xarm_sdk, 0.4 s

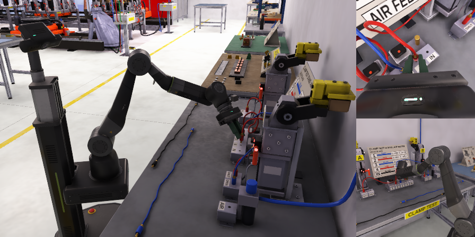R 677 -209 941, 36 -61 -71, -86 -51 0, 15. Base. Camera 249 -1301 1548, 13 90 -42, 99 -14 -1
arm.set_servo_cartesian([676.7, -209.5, 941.5, 180.0, -44.8, -59.1])
arm.set_gripper_position(113)
base.move(0.0, 0.0, 0.0)

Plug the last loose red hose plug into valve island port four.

arm.set_servo_cartesian([676.2, -209.1, 922.5, 180.3, -45.6, -59.4])
arm.set_gripper_position(0)
base.move(0.0, -0.2, 0.0)
